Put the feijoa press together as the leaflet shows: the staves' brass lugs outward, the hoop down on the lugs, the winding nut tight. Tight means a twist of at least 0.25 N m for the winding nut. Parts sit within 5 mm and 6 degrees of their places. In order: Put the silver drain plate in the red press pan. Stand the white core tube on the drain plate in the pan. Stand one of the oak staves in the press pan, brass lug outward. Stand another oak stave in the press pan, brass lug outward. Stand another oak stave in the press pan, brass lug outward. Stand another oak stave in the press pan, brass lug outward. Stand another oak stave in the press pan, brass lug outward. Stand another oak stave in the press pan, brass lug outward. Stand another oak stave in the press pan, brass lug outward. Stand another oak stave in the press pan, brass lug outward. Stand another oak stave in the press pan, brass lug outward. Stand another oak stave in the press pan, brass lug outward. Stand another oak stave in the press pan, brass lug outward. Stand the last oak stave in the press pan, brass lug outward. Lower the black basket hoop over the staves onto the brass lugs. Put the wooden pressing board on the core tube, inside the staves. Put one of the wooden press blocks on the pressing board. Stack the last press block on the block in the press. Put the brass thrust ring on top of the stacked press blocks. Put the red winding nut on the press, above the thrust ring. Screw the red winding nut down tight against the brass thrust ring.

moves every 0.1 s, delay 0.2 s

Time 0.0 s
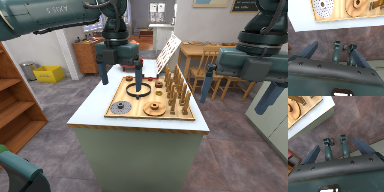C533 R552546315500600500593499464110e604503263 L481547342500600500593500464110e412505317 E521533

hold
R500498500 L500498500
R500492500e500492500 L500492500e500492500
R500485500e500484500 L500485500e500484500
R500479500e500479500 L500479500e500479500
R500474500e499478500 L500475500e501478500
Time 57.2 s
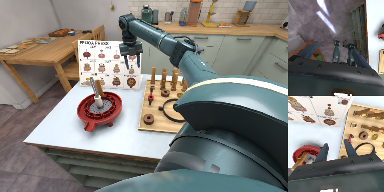C541 R487583412507600502595493531050e535542359 L390544253500600500565500576110e391502180 E450541

R529505522501464499500
R530504522501464499500
R530504521501465499500
R527505519501469499500
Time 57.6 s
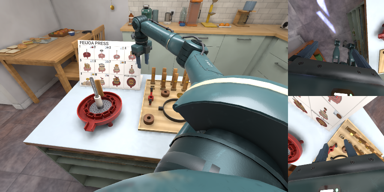C541 R501585422506600506565492575050e541542359 L390544253500600500565500576110e391502180 E450541

R522508517501473499500
R515516512501480499500
R510524508501487500500
R505530504501493500500
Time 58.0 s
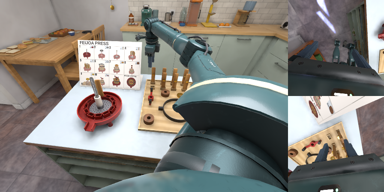C541 R513587430503600509524490597050e543542359 L390544253500600500565500576110e391502180 E450541

R501531501e502508500
R500524500500500500500
R500515500
hold
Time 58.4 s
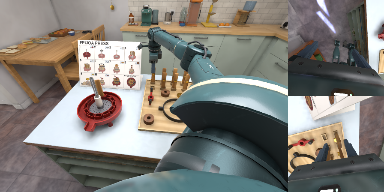C541 R515599432503599510511489599050e544546358 L390544253500600500565500576110e391502180 E450541

R500502500
hold
R500500500
R500500500500500500460
R500500501500500500460
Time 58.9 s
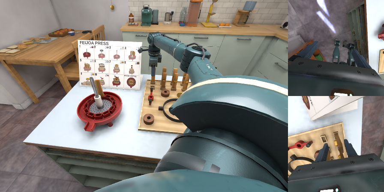C541 R515603433502599510511490599050e544547358 L390544253500600500565500576110e391502180 E450541

R501500502500501500462
hold
hold
hold
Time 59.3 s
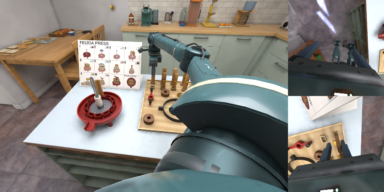C541 R516604433503599510512490599026e543547358 L390544253500600500565500576110e391502180 E450541

hold
hold
hold
R500493499
R499486499
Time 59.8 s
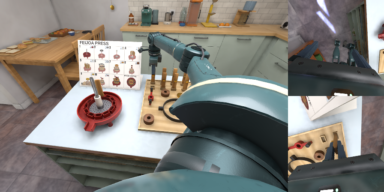C541 R516603433503599510512490599011e543547358 L390544253500600500565500576110e391502180 E450541

R499478498
R498474496500502500500
R491475491499509500500
R481478485499516500500
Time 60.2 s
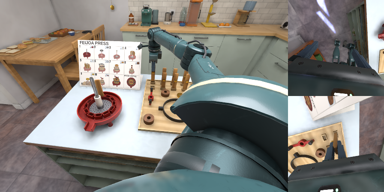C541 R515596432503599510512489599011e544545358 L390544253500600500565500576110e391502180 E450541

R470479479499524500500
R464478475499530500500
R461477473499533501500
R461477473499534501500
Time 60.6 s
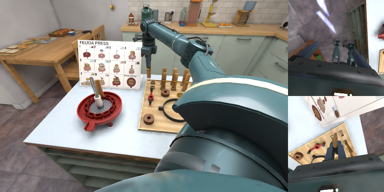C541 R505586425505600508540490591011e544542358 L390544253500600500565500576110e391502180 E450541

R462478473498534501500e480492502
R460478473499534502500e478490501
R460477474499533502500
R461477474499533502500
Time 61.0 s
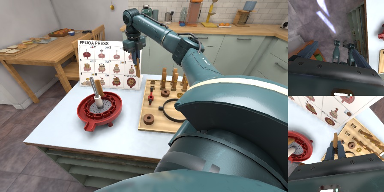C541 R488576413507600504580492559011e537540359 L390544253500600500565500576110e391502180 E450541

R460478473500534501500e474489498
R460477473500534501500e474481497
R460477473500534502500e477476495
R460477474500534502500e474478493
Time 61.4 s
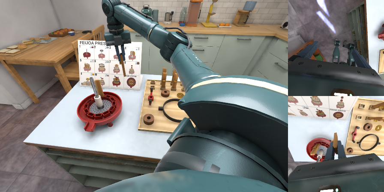C541 R470566401506600501599494513011e526536359 L390544253500600500565500576110e391502180 E450541

R460478474500534502500e473480491
R461479474500533502500e471481490
R462481475501532501500e469485488
R465485477501529501500e470490488
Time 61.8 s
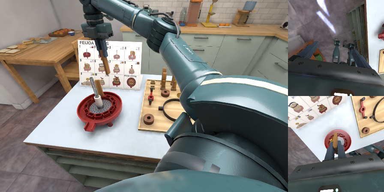C541 R452556390503600499593497462011e514526356 L390544253500600500565500576110e391502180 E450541

R471496481501524501500e480496490
R478508486500519501500
R485524491500514501500
R490537494500509501500
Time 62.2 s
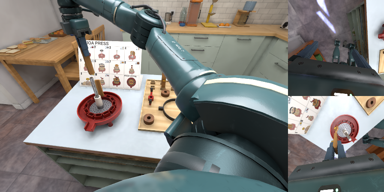C541 R438552381502600500570499429011e502521351 L390544253500600500565500576110e391502180 E450541

R496546498
R499549499
R501543500500500500500
R500534500
